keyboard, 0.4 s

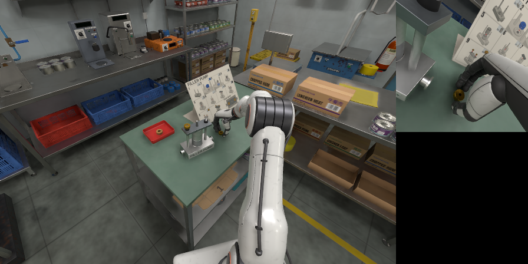R 142 722 797, -1 100 1, -53 -1 85, 37, tips 21 36 176, 34 95 178, 9 95 178, -14 57 94, -31 55 85. Base. Head -13 42. Camera 744, 0 67 74, 100 0 0

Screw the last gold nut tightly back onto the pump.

> x12 thumb 0 4 0 index 0 -7 0 middle 0 -7 0
